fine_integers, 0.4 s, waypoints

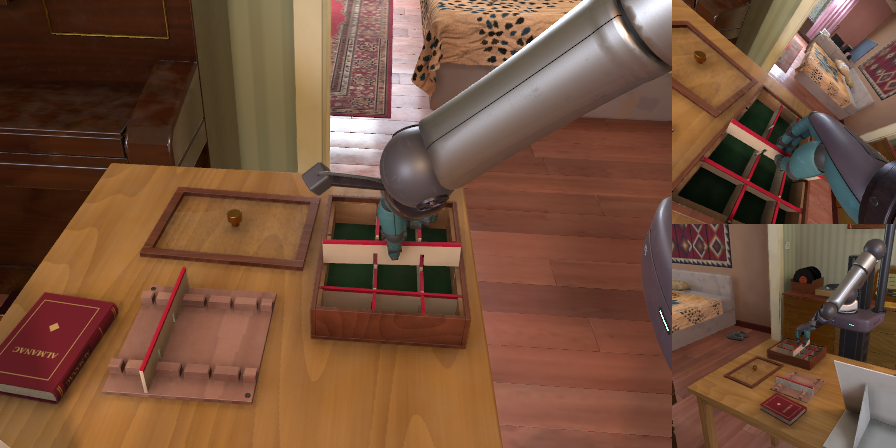R 448 -38 78, -1 -9 -100, 14 -99 8, 0, tips 15 39 124, 23 53 125, 6 54 125, -10 43 56, -22 41 51. Camera 392 621 589, 16 -79 -59, -98 -21 1
44763,-3807,7790,30494,2115,-215,0,1515,3919,12381,2340,5329,12537,610,5351,12486,-981,4261,5607,-2170,4130,5082

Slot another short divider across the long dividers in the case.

44567,-3849,6990,30507,2092,249,0,1673,5267,11879,2182,4615,12265,553,4740,12176,-994,4282,5603,-2097,4048,5122
